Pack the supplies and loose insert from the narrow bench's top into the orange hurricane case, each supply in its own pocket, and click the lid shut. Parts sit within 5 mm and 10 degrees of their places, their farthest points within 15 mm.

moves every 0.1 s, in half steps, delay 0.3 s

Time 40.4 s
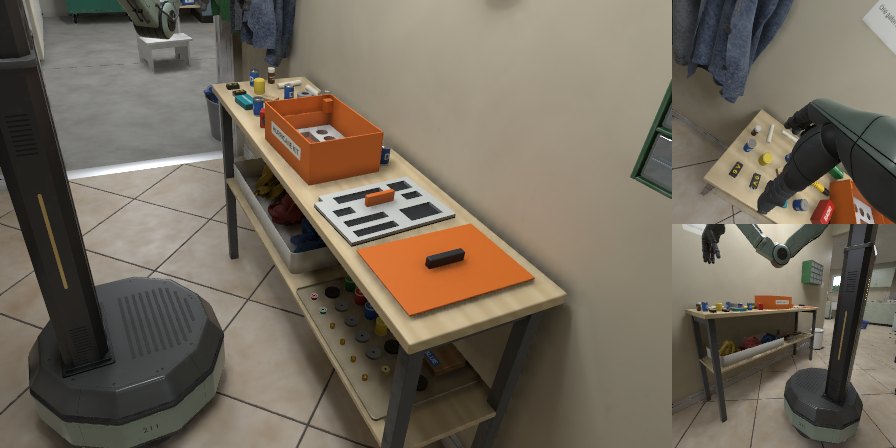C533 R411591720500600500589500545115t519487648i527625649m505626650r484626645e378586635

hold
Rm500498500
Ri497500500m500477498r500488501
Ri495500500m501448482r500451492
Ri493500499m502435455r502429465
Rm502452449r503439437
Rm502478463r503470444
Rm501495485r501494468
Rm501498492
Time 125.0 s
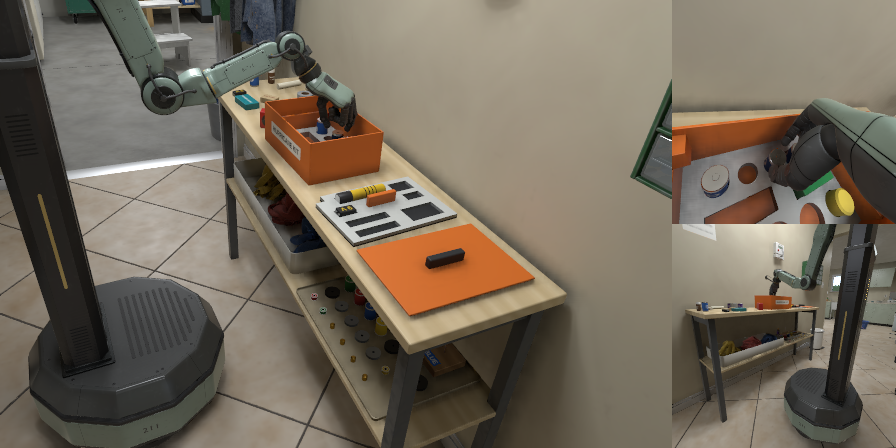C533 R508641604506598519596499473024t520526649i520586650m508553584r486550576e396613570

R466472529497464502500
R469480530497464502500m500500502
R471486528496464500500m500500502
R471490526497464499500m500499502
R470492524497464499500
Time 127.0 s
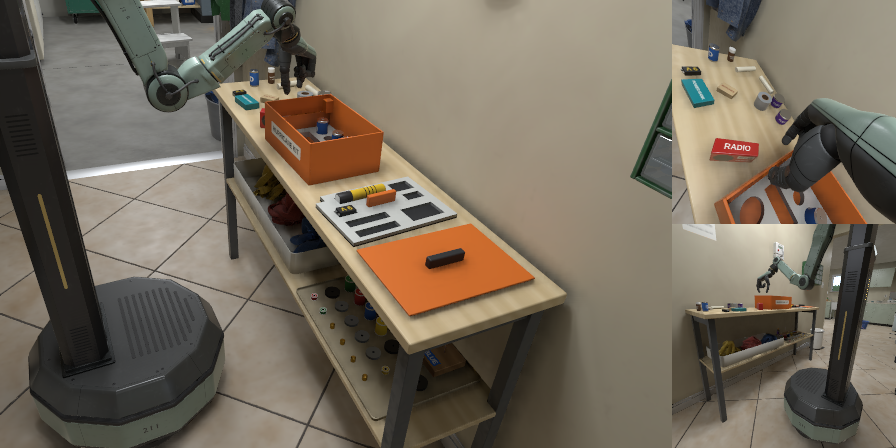C533 R474626632496600502547500588028t519524649i519589650m508552590r487548579e398612573

R460538531501466497500
R460554531499468498500
R472558523499478498500
R486554511502490499500
R495536503
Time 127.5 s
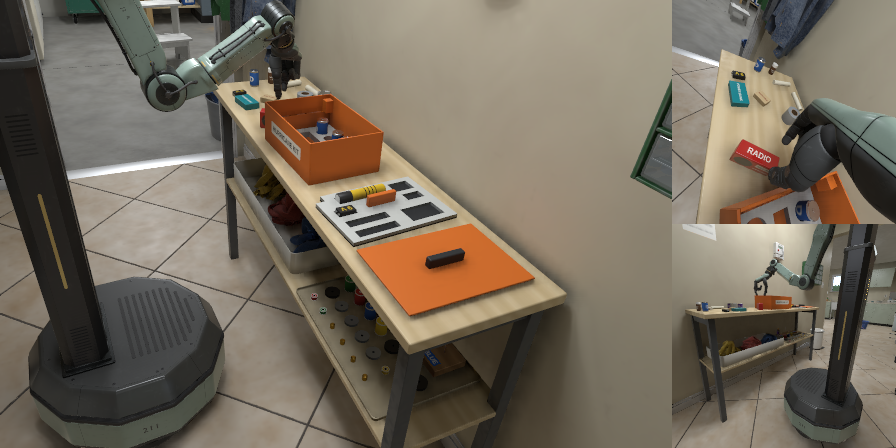C533 R464634640499600500515500599028t519524649i519589650m508552590r487548579e396613574

hold
hold
hold
hold
R500520500
R499538503t500502500i500497500
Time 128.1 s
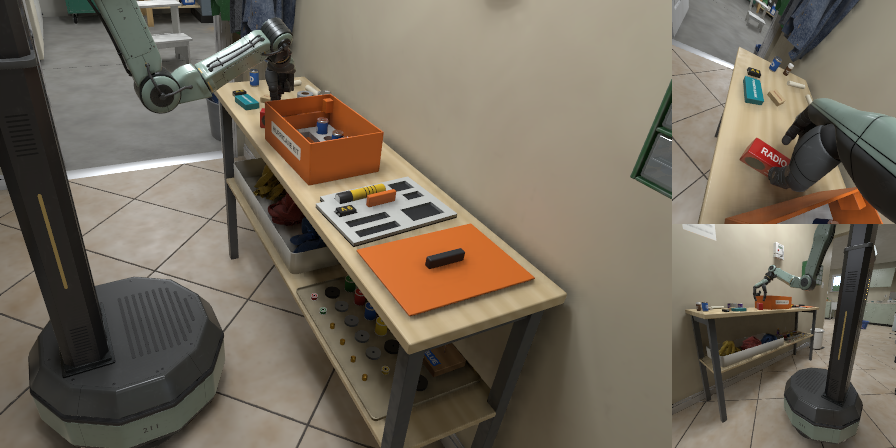C533 R461643643500600500508500600028t519524649i519589650m508552590r487548579e393614574

R499538503t500503500i500496499
R500528500t500508499i501491498m500500498r500500498
R499516498t500501500i500498500m499500500r500500501
Ri500502500r500500501
R500500500m500500501
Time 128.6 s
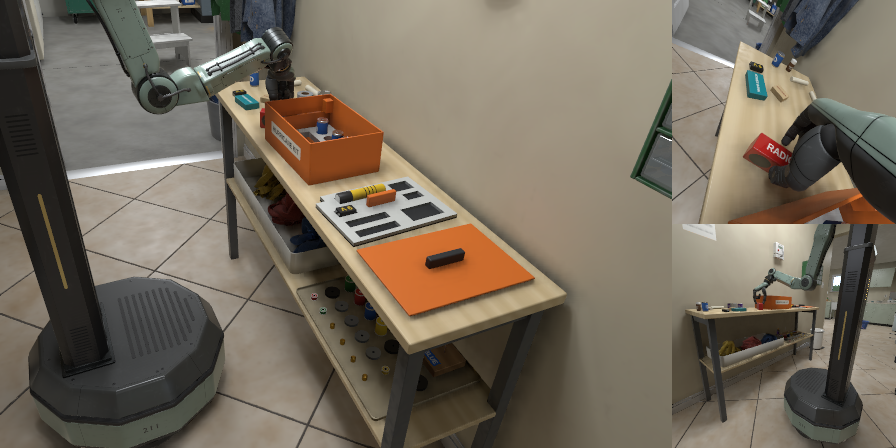C533 R461650643500600500508500600024t519526649i519586650m508552590r487548579e391614573

Rt500501500i500499500
Rt500505500i500497500
hold
Rt500504500i500496500
Rt500504500
Rt500499500i500496500
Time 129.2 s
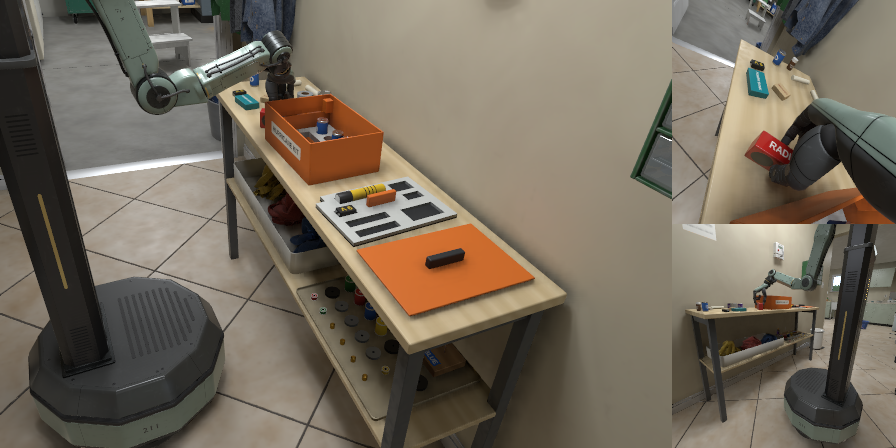C533 R461651643500600500508500600021t519528648i520585650m508552589r487548580e391614573

Rt500502500i500498500
Rt501509498i501491498m500500497r500501497
Rt501518496i502485496m500500496r500500496
Rt502519495i503483495
Rt502519495i503482495m500500496r500500497
Rt502519495m500500496r500500497
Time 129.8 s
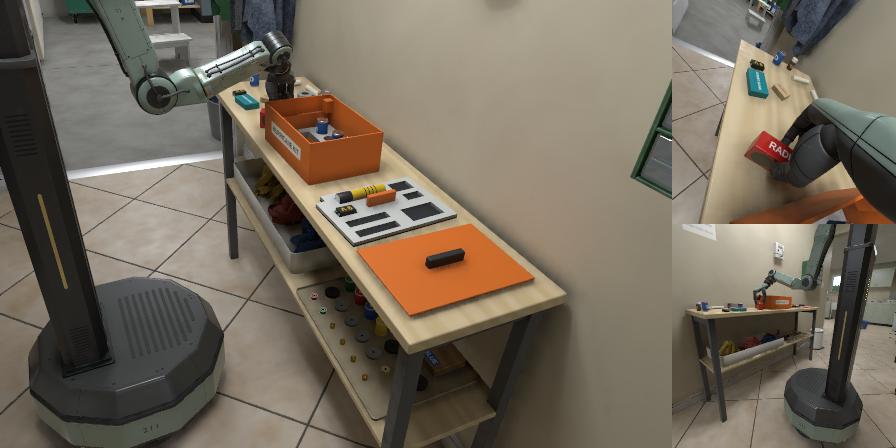C533 R461651643500600500508500600015t519532649i520581650m508552588r487549578e391614573

Rm500500496r500500497
Rm500500496r500500497
Rm500500496r500501497
R500494500
R500464500m500501497r500501497
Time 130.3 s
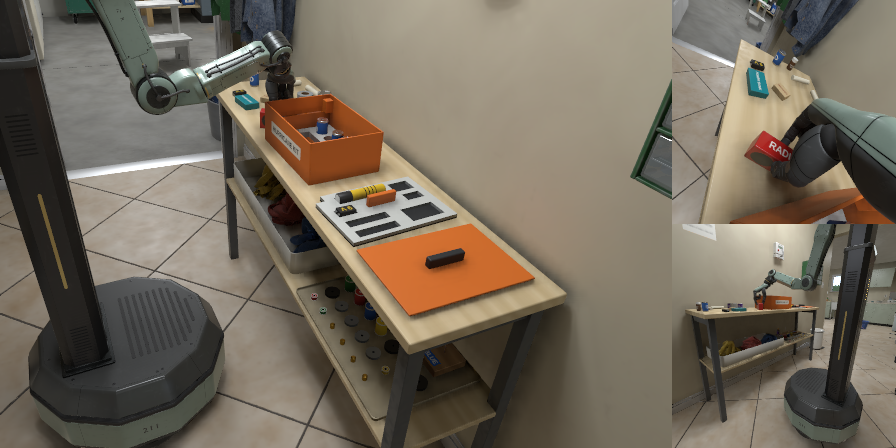C533 R461651643500600500508500600014t519533648i521580650m508552582r487548573e391614573

R500430500
R500406500
R502394499m500501499r500501498
R509392492498504501500
R518404484497512502500
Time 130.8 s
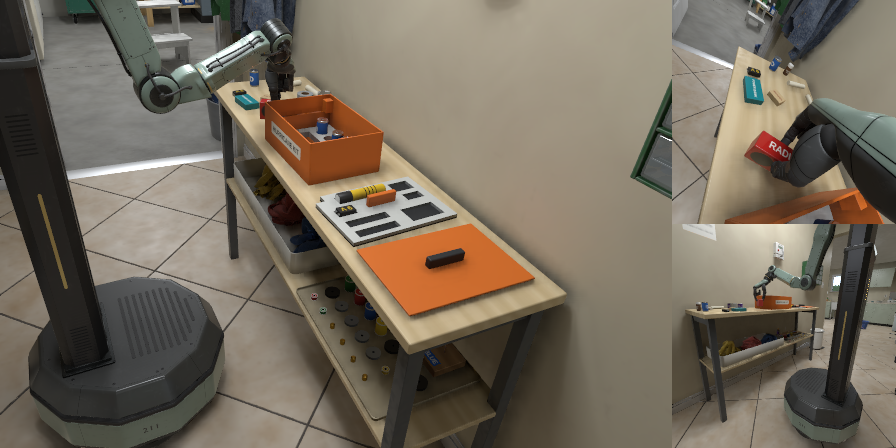C533 R461641643500600500508500600014t519533649i521580650m508553577r487550569e392614574

R529438472497522502500
R537470462498532504500
R537490462496536505500
R535498463496538505500
R533500467495538503500
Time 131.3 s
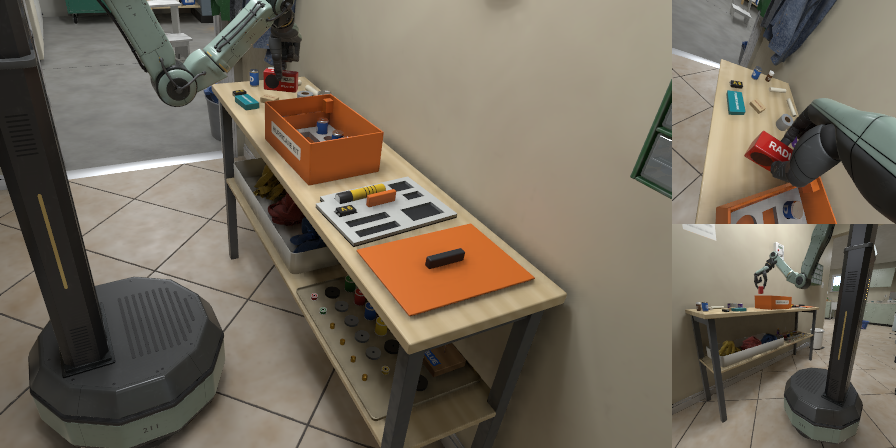C533 R466618638499600499520501598015t519533649i521580650m508554576r487551568e402610578

R531500468497536502500
R531498468498536504500
R531498468498536504500
R533498467498536504500
R533500467498538504500
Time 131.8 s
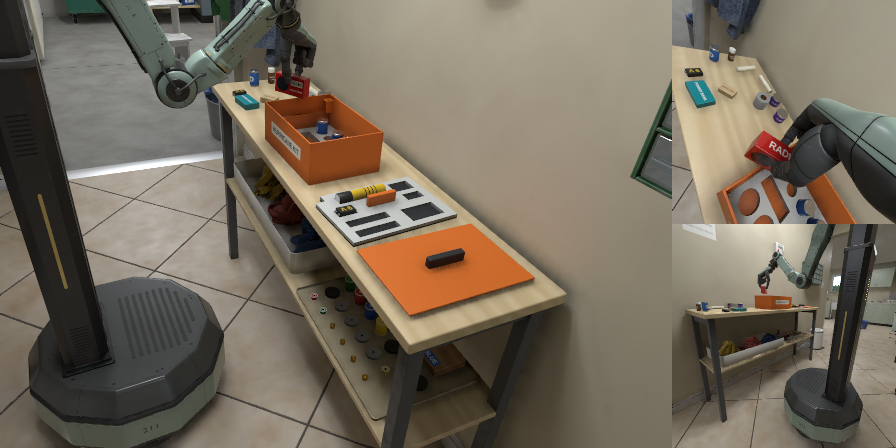C533 R475618628494600498554505584015t519533649i521580650m508554576r487551568e403610575

R534500464498538504500
R537504462498536504500
R537524462499532503500
R534548464499526503500
R521576477498516501500
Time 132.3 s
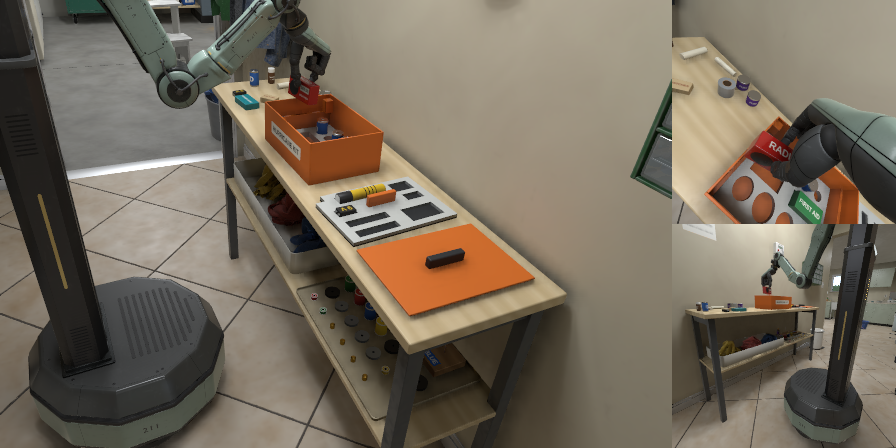C533 R484618618488599500580510560015t519533649i521580650m508554576r487551568e405610574

R506594494
R498588501
R498568501
R497538499
hold
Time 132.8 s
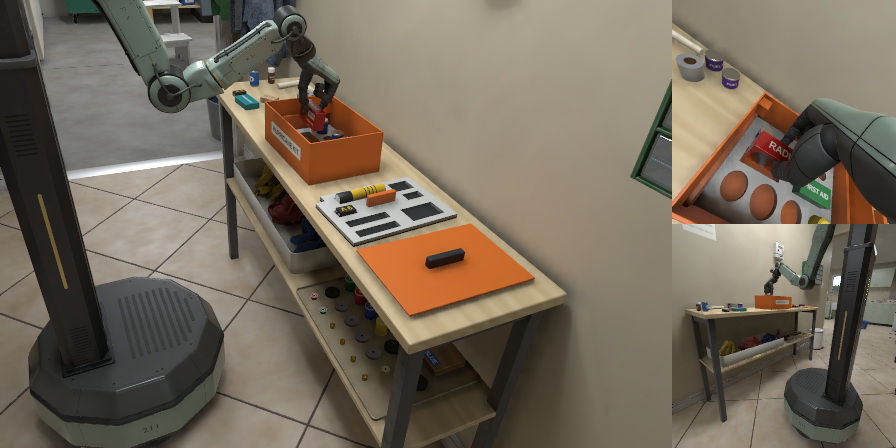C533 R490636612486599501588512545015t519533649i521580650m508554576r487551568e400612571

hold
hold
hold
R500500500
R501504502
R499508503
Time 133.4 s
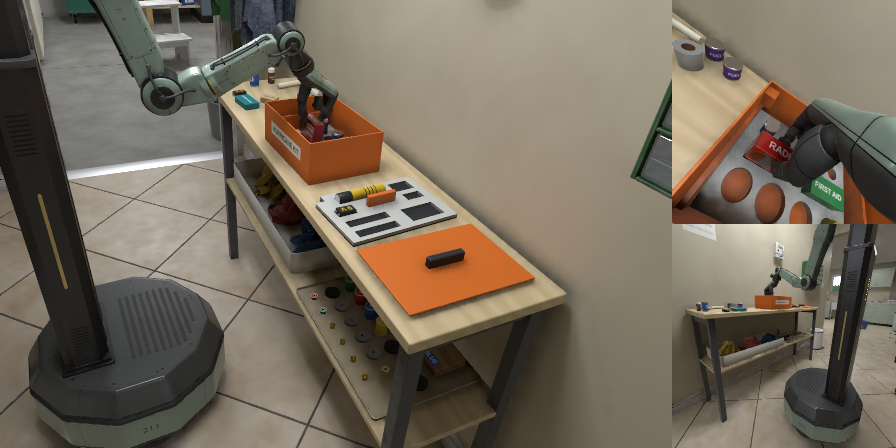C533 R490643612486599501588512546015t519533649i521580650m508554576r487551568e396613570

R498510501
R502508499
R508502497t503519495r500501500
R511498498
R508500497500500496500
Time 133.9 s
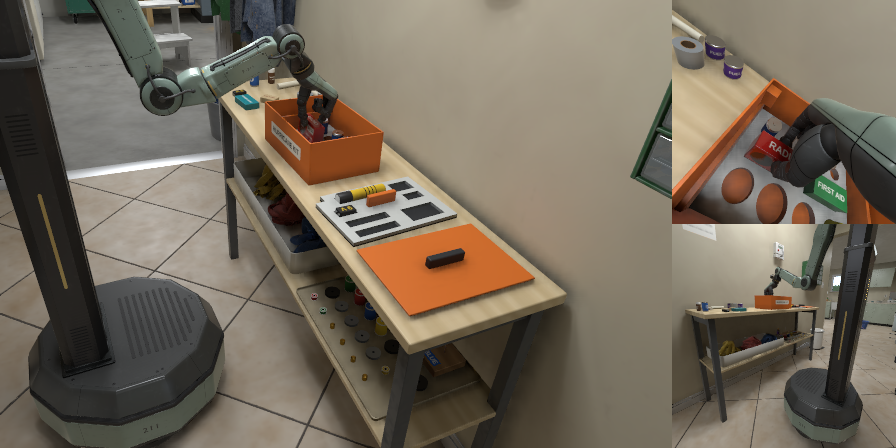C533 R490645612486599501588512546015t519533649i521580650m508554576r487551568e396613569

R497502499500500488500
R488504500500500481500
R487506501500500478500
R491508501500500486500
R498510501
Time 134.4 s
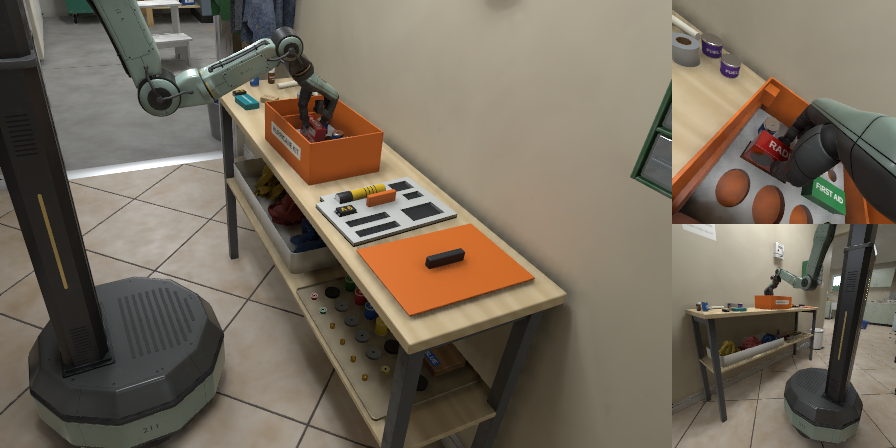C533 R491646611492600500589507546015t520533649i521580650m508554576r487552567e395614569

R501510502
R498510501
R498510501
R498510501
R498508501
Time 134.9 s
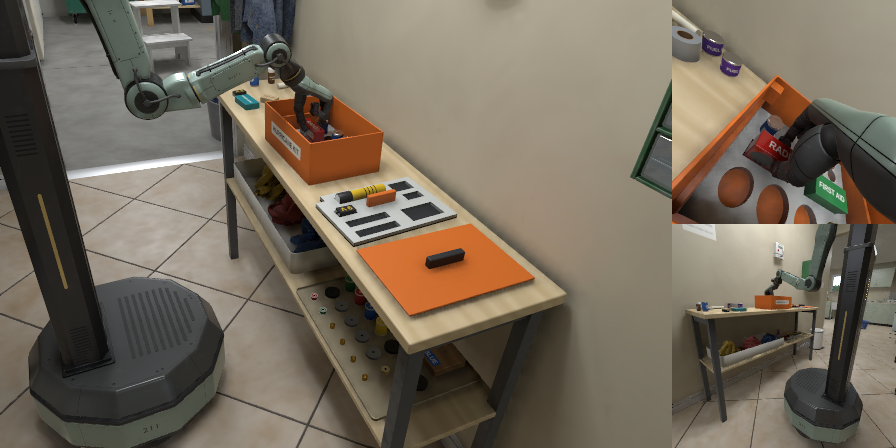C533 R490648612500600500589500546015t520533649i521580650m508554576r487552567e387616567

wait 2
Rt501512497i501488497
Rt500503499i500497499
Rt500499500i500501500
hold
Rt500499500
Ri500501500
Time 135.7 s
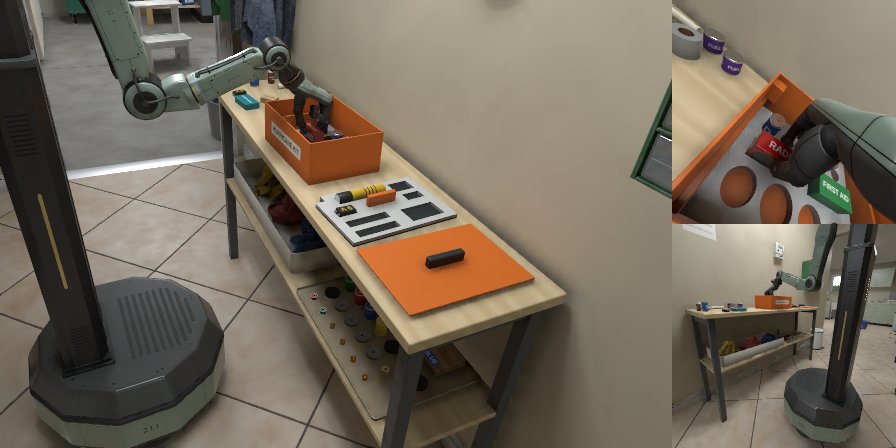C533 R490650612501600500589499546016t520532649i520581650m508554576r487552567e386616567

Rt500496500i500503500
Ri500504500
hold
Rt500498500i500501500m500499506r500498505
R498488501m500500507r500499506
R497456507m500500507r500499506
R493428519t500497500i499502500m500500507r500499507
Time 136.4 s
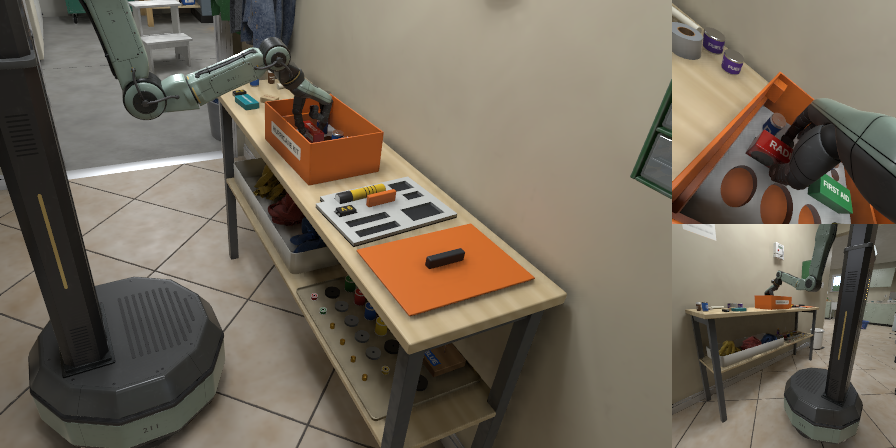C533 R490650612500600500589499546023t520528649i520586650m508554576r487552567e386616567

R483418537m500499506
R477422556501498502500r500499505
R469436573
R463454583501498502500m500500501
R458470589501496502500
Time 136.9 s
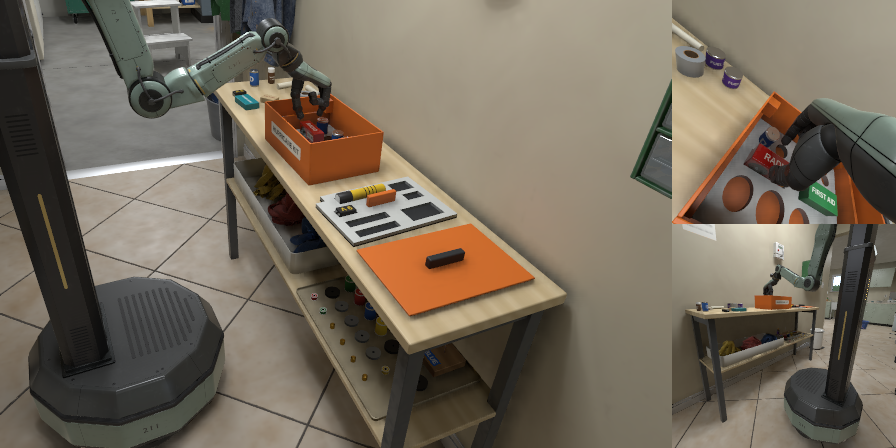C533 R488637616501600500589499546026t520525649i520587650m508553587r487549577e389615569

R457480592502496503500
R458488594502496503500
R458494594503496501500
R457500595504496502500
R456504593504496502500
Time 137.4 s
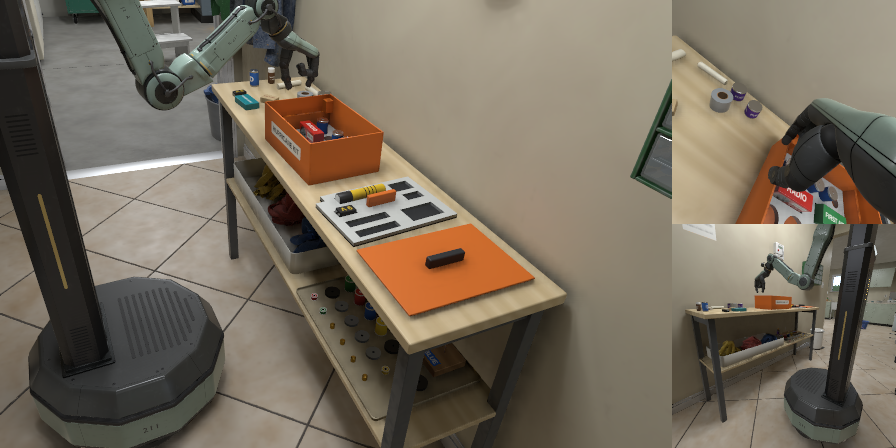C533 R477625640499600502588500548027t520524649i519588650m508552589r487549580e393613578

R457506592503494501500
R458508594504494502500
R458508594504496502500
R456508593504496502500
R457508592504496502500
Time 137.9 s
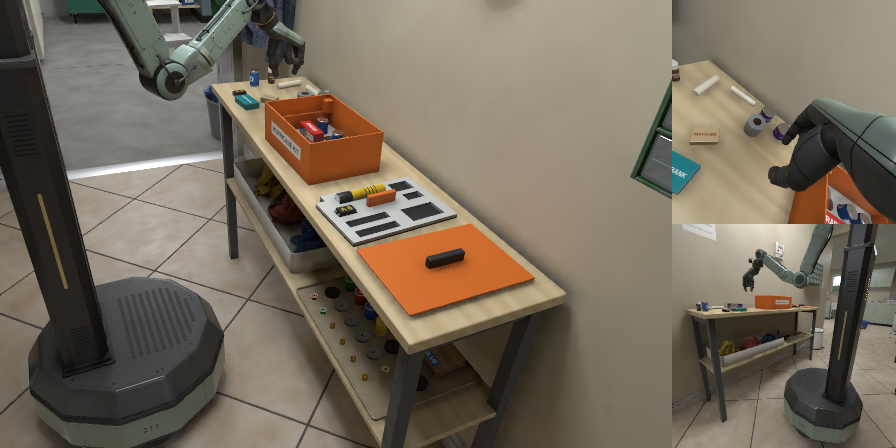C533 R466625666498600503586500551027t520524649i519588650m508552589r487549580e393610589

R458508594503496501500
R458510594503496501500
R457510592504494502500
R457512592
R457514592504496500500
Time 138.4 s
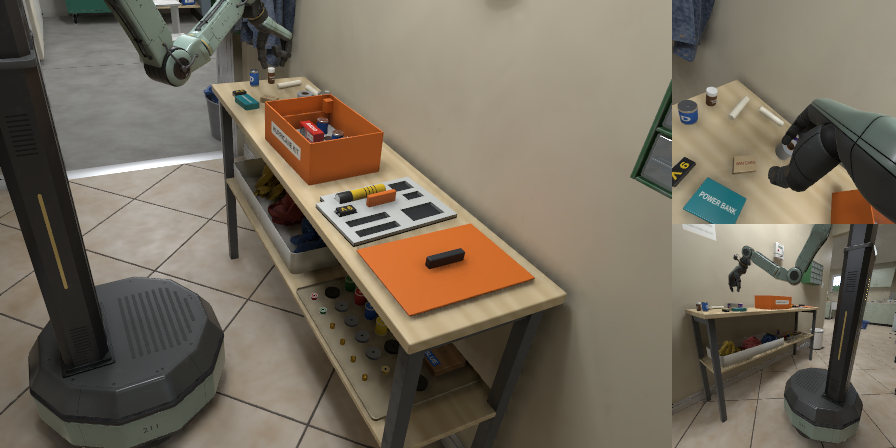C533 R454628693496600505584501555027t520524649i519588650m508552589r487549580e393606602

R457518592504496500500
R461522590504498502500
R462528589504498502500
R466536579
R474542555503498501500
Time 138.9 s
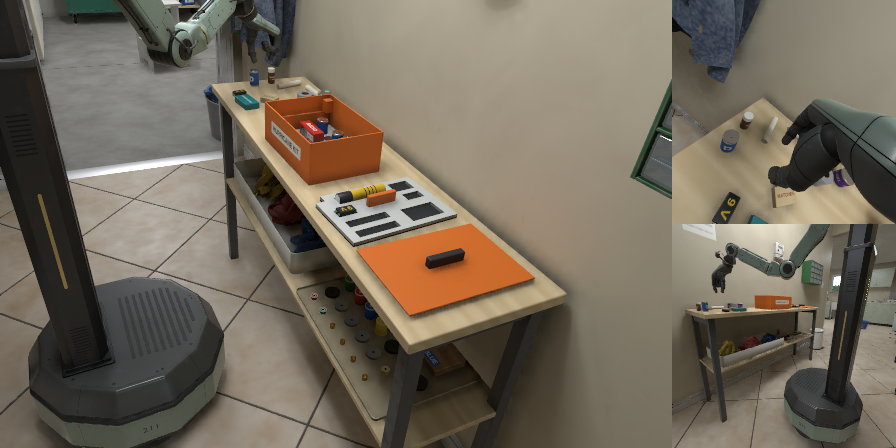C533 R442632719495600507581500558027t520524649i519588650m508553589r487549580e392598617

R485540531
R496522512
hold
hold
hold
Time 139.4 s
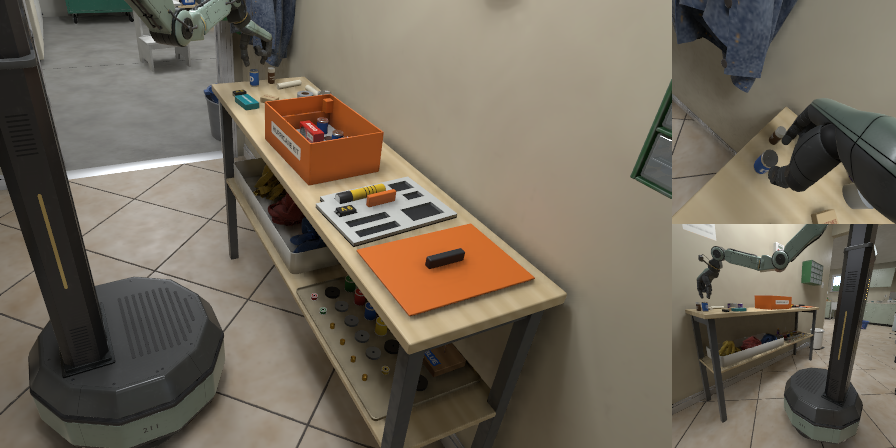C533 R434642738493600507580501560027t520524649i519588650m508553589r487549580e390588630

hold
R497522499
R496542500t500502500i500499500
R496544500i500498500
R497532502t500509499i501492499m500500498r500500498
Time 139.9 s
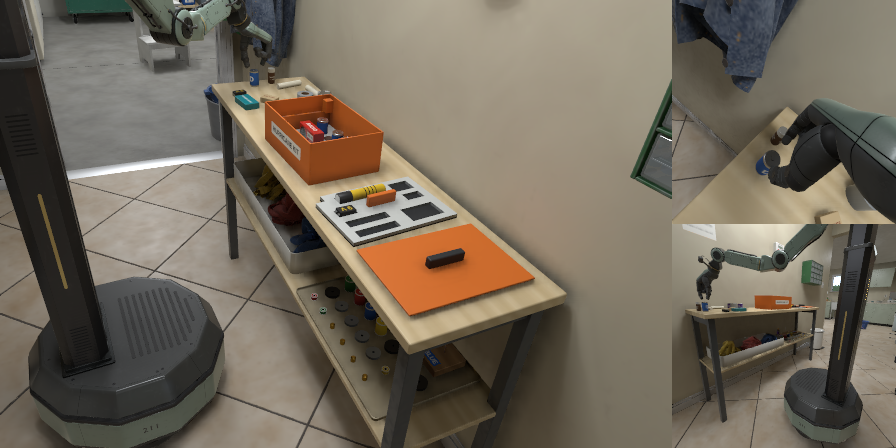C533 R434642738493599508580500559027t520524649i519588650m508553589r487549580e390588629

R498518501t500501500i500498500m500500501r500499500
Rt500506499i500495499m499500500r500500499
Rt500497501i500503501m499500502r500500501
Rt500499500i500500501
R500500500t500502501i500498501m500500501
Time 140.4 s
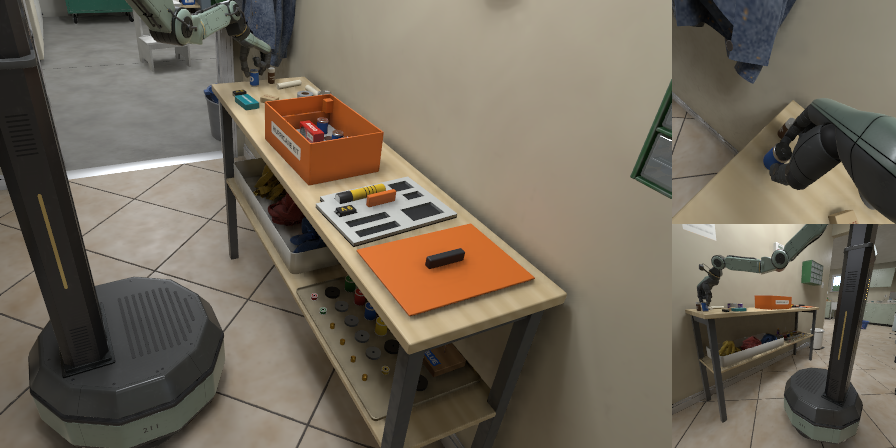C533 R433652738493599508580501559019t520530648i520583649m508552588r487549579e390588630

Rt500505500i500495500
Ri500493500
Rt500502499i500497499
Rt500508498i501491498m500500498r500500498
Rt501516496i502485496m500500496r500500496
Rt502520495i503482495
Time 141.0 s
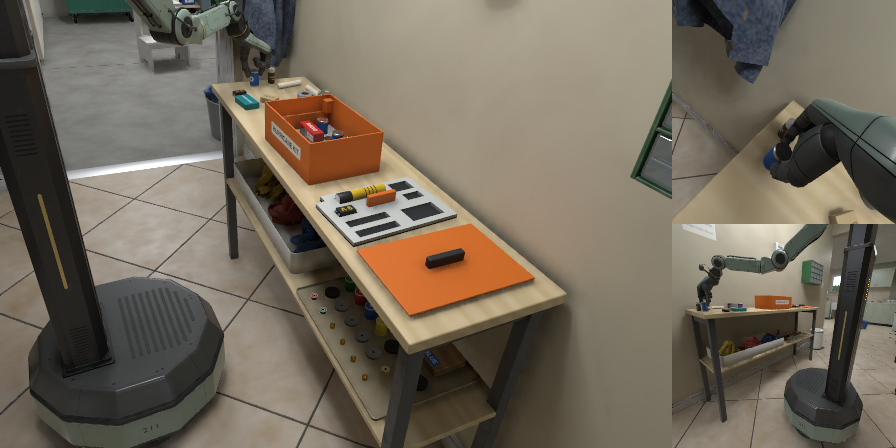C533 R433652738493599508580500559016t520531649i520582650m508552590r487549579e390588630

Rt502519495m500500496r500500496
Rt502519495i503482495m500500496r500500497
Rm500500496r500500497
Rm500500496r500501497
hold
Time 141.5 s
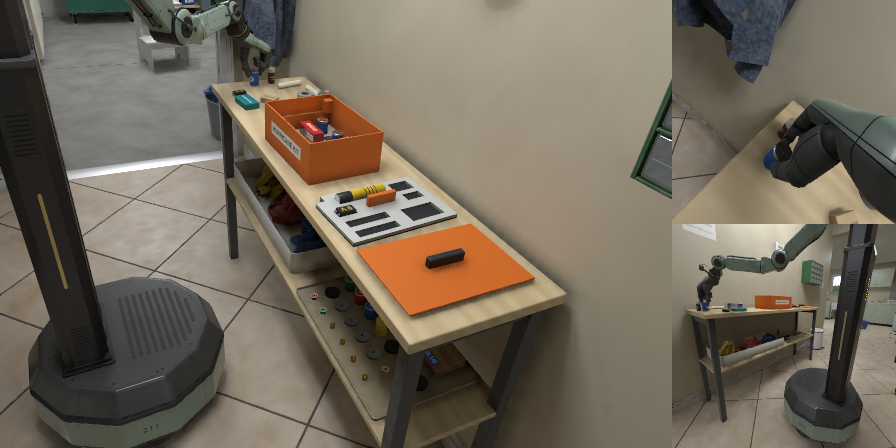C533 R433652738493599508580500559014t519533648i521579650m508552586r487549575e390588630

R501494497m500500496r500501497
R509472485500502500500
R519448466500506500500m500500497r500501497
R532440443500510500500m500501498
R545448426499514498500
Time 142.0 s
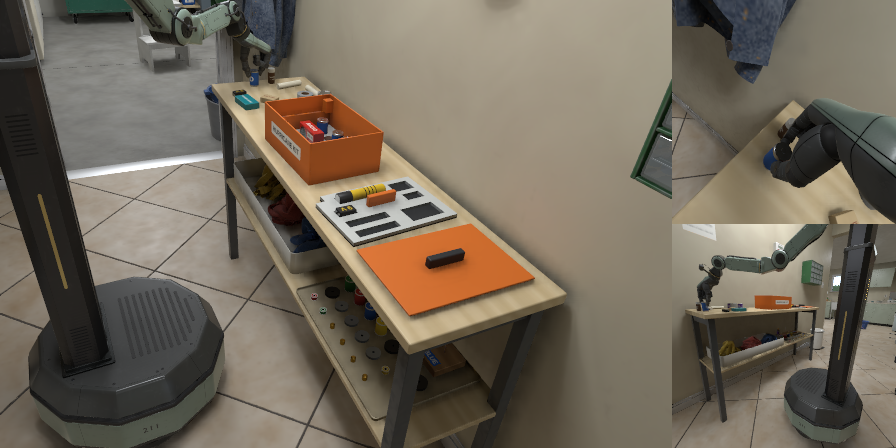C533 R433651738493599508580500559014t519533648i521579650m508553580r487550571e390588630

R548456416500516500500
R549462414498518501500
R551468412498520501500
R552470411497522499500
R554472410497524499500
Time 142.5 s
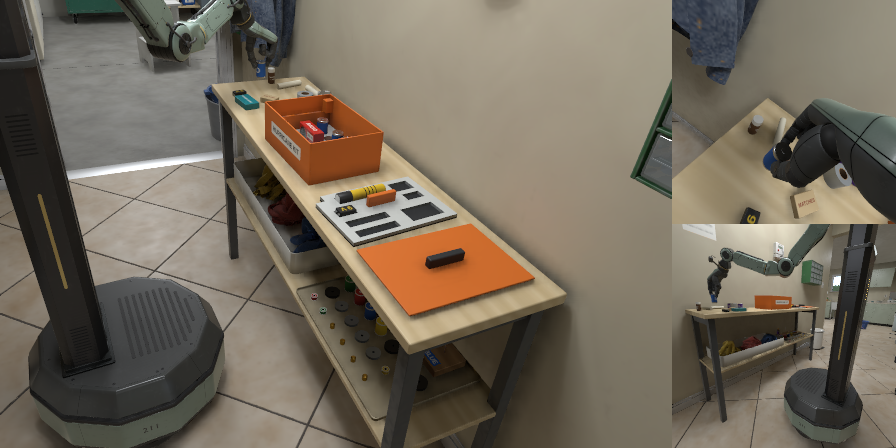C533 R442637722495599510586499551014t519533648i521579650m508553577r487551568e391597618

R552474411498526501500
R551476410498526501500
R551476410497526499500
R552476411497526499500
R553478409498528501500
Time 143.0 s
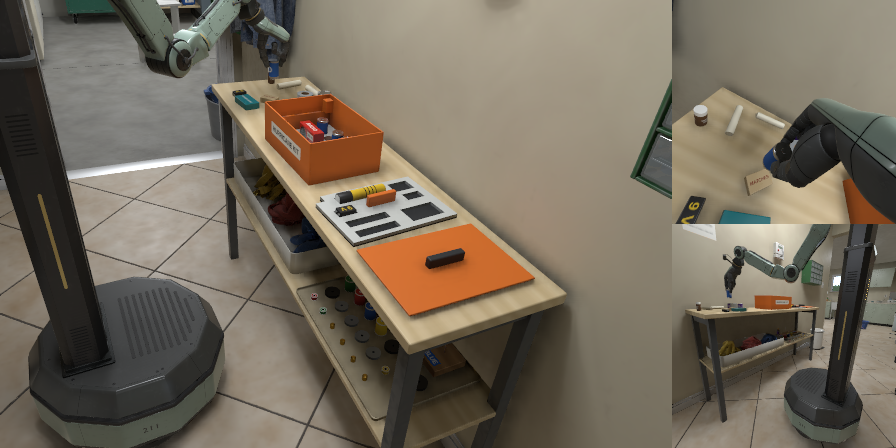C533 R456629698497599511595500531014t519533648i521579650m508553577r487551568e393603607

R553476409498528501500
R554476410497528499500
R552478411499528498500
R551478410500526500500t503519495m500501499r500501499
R553480409498526501500
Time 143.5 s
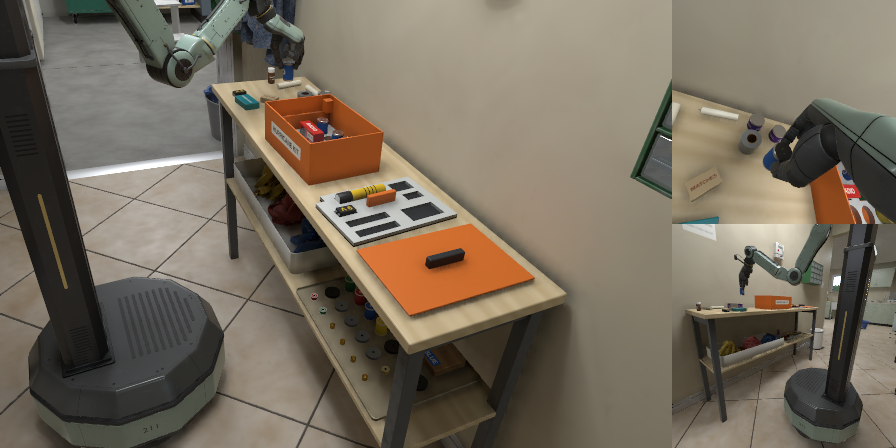C533 R470623673499599511600500507014t519533648i521579650m508553577r487551568e396606598

R553484409497526499500
R553490409497524499500
R551498410498524501500
R552508411500522500500
R551520412499520498500
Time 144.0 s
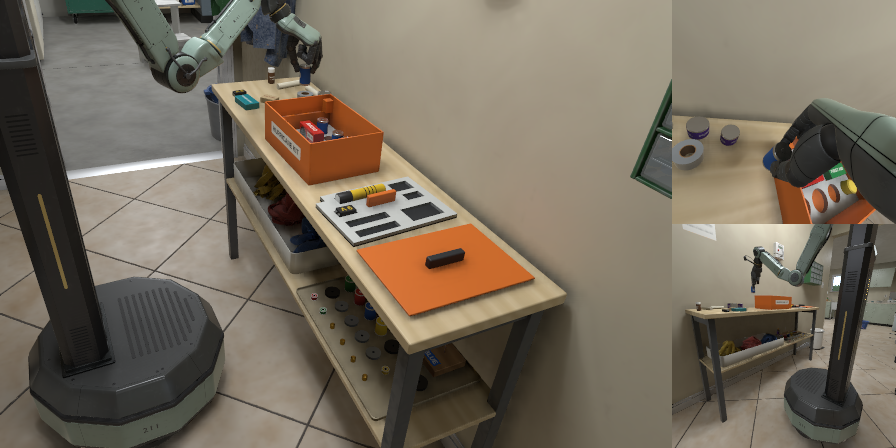C533 R484617648502599511598500481015t520533648i521579650m508554576r487552567e400607592

R546540420499518498500
R540558429499514498500
R532574446499510498500
R521586463
R511580481499504498500
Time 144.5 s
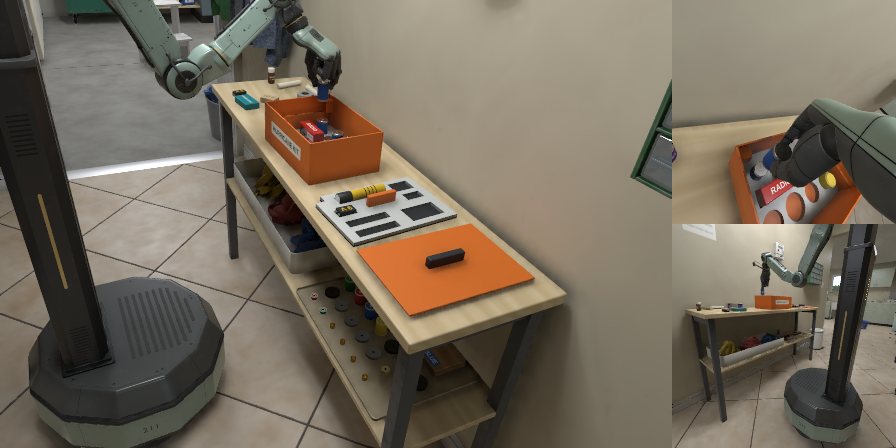C533 R498622623503599511593501462015t520533648i521579650m508554576r487552567e404609584

R503562493
R500534500
hold
R497500499500500500500
hold
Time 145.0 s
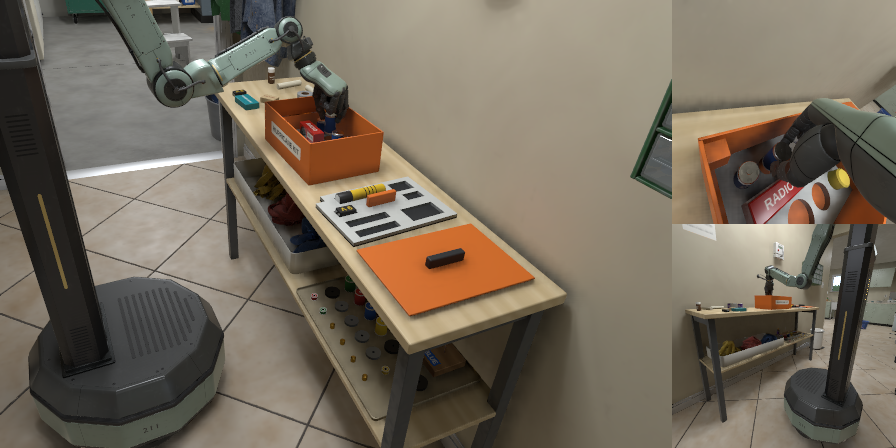C533 R503642614504599510590501457015t520533648i521579650m508554576r487552567e399611578

R500498500
hold
hold
hold
R500502500
R500506500
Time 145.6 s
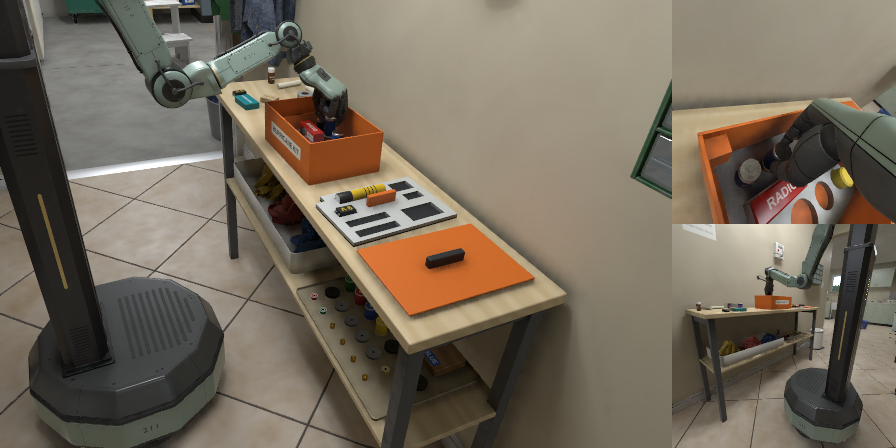C533 R503644614504599510590500457015t520533648i521579650m508554576r487552567e399612578

R500510500502500499500
R500510500
R500508500
R500508500
R500508500
R500508500
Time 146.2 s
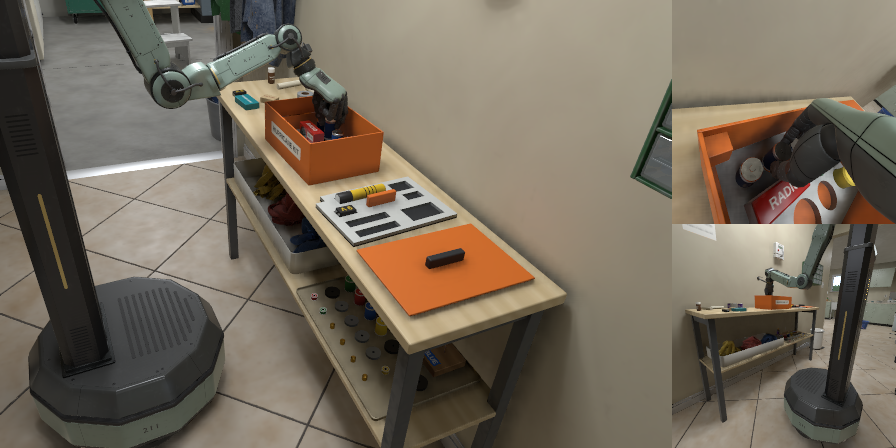C533 R503646614505599510590500457015t520533648i521579650m508554576r487552567e398612577

R500508500
R500508500
R500508500
R500508500
R500506500
